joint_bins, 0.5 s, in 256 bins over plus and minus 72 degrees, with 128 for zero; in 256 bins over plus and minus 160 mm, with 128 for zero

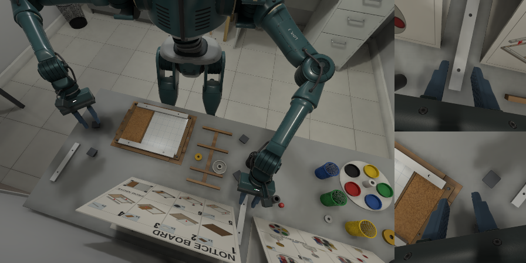R joints 80 84 -97 120 -101 51 2, 417 -328 153, 35 24 -91, 57 -82 0, 34. L joints 74 39 -99 66 -106 43 25, 636 278 58, 44 -8 -89, -18 -98 0, 34. Torso joints 435. Base. Camera 732 98 775, -45 -3 -89, -9 100 1

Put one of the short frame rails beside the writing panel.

128 128 128 128 128 128 128 78 121 122 128 117 129 121 123 78 128 128 128 128
